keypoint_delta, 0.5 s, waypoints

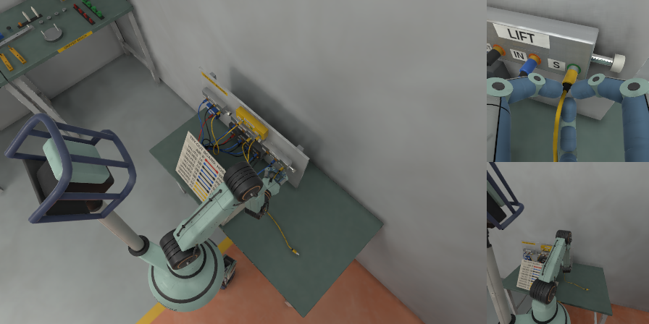R 146 1315 564, 48 32 82, 70 42 -58, 11, tips 0 -15 132, 11 6 131, -11 7 131. Base. Camera 2278, -2 90 43, 100 2 0

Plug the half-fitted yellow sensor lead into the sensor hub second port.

R500498498491494506509505492t500496501i505503501m494503501
